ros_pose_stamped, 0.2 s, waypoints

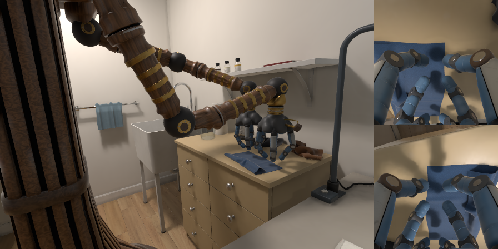R 686 -294 194, 0 4 -100, -54 84 3, 40, tips 0 -30 179, 29 0 178, 0 30 179, -29 0 179. L 725 -131 194, -1 -3 -100, 84 54 -3, 40, tips 0 30 179, 29 0 179, 0 -29 179, -29 0 179. Base. Camera 0 -781 494, 48 86 -18, 86 -50 -7
right_pose: {position: {x: 0.6859, y: -0.2935, z: 0.1943}, orientation: {x: -0.282, y: 0.959, z: 0.017, w: 0.006}}
right_gripper: {position: 0.0399}
right_thumb: {thumb_x: 0.0000, thumb_y: -0.0296, thumb_z: 0.1788}
right_index: {index_x: 0.0294, index_y: 0.0004, index_z: 0.1785}
right_middle: {middle_x: 0.0004, middle_y: 0.0299, middle_z: 0.1786}
right_ring: {ring_x: -0.0294, ring_y: -0.0003, ring_z: 0.1788}
left_pose: {position: {x: 0.7245, y: -0.1307, z: 0.1942}, orientation: {x: 0.479, y: 0.878, z: -0.016, w: 0.002}}
left_gripper: {position: 0.0395}
left_thumb: {thumb_x: 0.0000, thumb_y: 0.0298, thumb_z: 0.1787}
left_index: {index_x: 0.0292, index_y: 0.0001, index_z: 0.1789}
left_middle: {middle_x: -0.0002, middle_y: -0.0293, middle_z: 0.1786}
left_ring: {ring_x: -0.0293, ring_y: 0.0002, ring_z: 0.1789}
base: {forward: 0.0000, left: 0.0000, turn_left: 0.000}

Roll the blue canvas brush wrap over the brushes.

right_pose: {position: {x: 0.6870, y: -0.2940, z: 0.1899}, orientation: {x: -0.282, y: 0.959, z: 0.014, w: 0.007}}
right_thumb: {thumb_x: 0.0000, thumb_y: -0.0293, thumb_z: 0.1792}
right_index: {index_x: 0.0298, index_y: 0.0004, index_z: 0.1787}
right_middle: {middle_x: 0.0004, middle_y: 0.0302, middle_z: 0.1788}
right_ring: {ring_x: -0.0295, ring_y: -0.0003, ring_z: 0.1788}
left_pose: {position: {x: 0.7249, y: -0.1310, z: 0.1898}, orientation: {x: 0.479, y: 0.878, z: -0.016, w: 0.002}}
left_gripper: {position: 0.0400}
left_thumb: {thumb_x: 0.0000, thumb_y: 0.0299, thumb_z: 0.1787}
left_index: {index_x: 0.0293, index_y: 0.0001, index_z: 0.1787}
left_middle: {middle_x: -0.0002, middle_y: -0.0297, middle_z: 0.1788}
left_ring: {ring_x: -0.0293, ring_y: 0.0002, ring_z: 0.1787}
base: {forward: 0.0002, left: -0.0001, turn_left: 0.000}
